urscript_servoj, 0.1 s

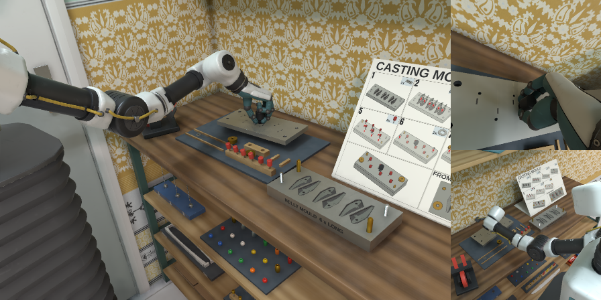R joints 51 -5 48 -26 -65 38, 701 -234 62, 3 -1 -100, 86 -51 3, 7, tips 14 35 123, 26 59 125, 5 55 125, -10 40 59, -20 39 54. Torso joints 332. Base. Camera -100 -854 522, 63 61 -48, 65 -75 -10
servoj([0.8971, -0.0885, 0.8376, -0.4564, -1.1304, 0.6653])
rq_move(236)
set_thumb([0.014, 0.035, 0.123])
set_index([0.026, 0.059, 0.125])
set_middle([0.005, 0.055, 0.125])
set_ring([-0.010, 0.040, 0.059])
set_little([-0.020, 0.039, 0.054])
set_torso([0.332])
set_base([0.000, 0.000, 0.0000])

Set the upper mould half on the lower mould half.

servoj([0.8983, -0.0893, 0.8456, -0.4564, -1.1377, 0.6613])
rq_move(255)
set_thumb([0.017, 0.054, 0.116])
set_index([0.022, 0.047, 0.121])
set_middle([0.005, 0.049, 0.122])
set_ring([-0.010, 0.040, 0.058])
set_little([-0.020, 0.039, 0.055])
set_base([0.000, 0.000, -0.0001])
